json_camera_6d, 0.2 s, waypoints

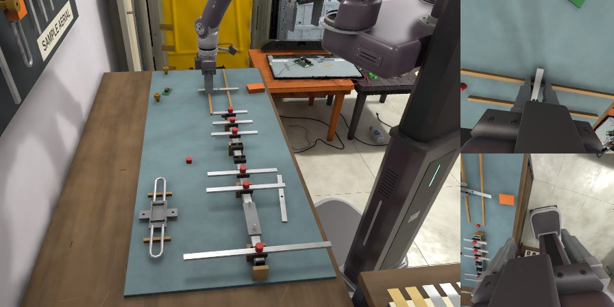R 239 -425 1184, -2 78 63, 85 -32 42, 94. L -78 -239 1309, -1 78 62, -11 -62 78, 28. Base. Camera 667, 2 -78 -63
{"right": {"position": [0.239, -0.425, 1.184], "rotation": [-0.527, -0.539, 0.658, 0.850, -0.320, 0.419], "gripper": 0.094}, "left": {"position": [-0.078, -0.239, 1.309], "rotation": [-0.994, 0.058, -0.091, -0.107, -0.618, 0.779], "gripper": 0.028}, "base": [0.000, 0.000, 0.000]}

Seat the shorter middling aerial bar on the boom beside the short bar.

{"right": {"position": [0.239, -0.425, 1.184], "rotation": [-0.527, -0.539, 0.657, 0.850, -0.319, 0.419], "gripper": 0.094}, "left": {"position": [-0.078, -0.238, 1.310], "rotation": [-0.994, 0.059, -0.090, -0.107, -0.618, 0.779], "gripper": 0.000}, "base": [0.000, 0.000, 0.000]}
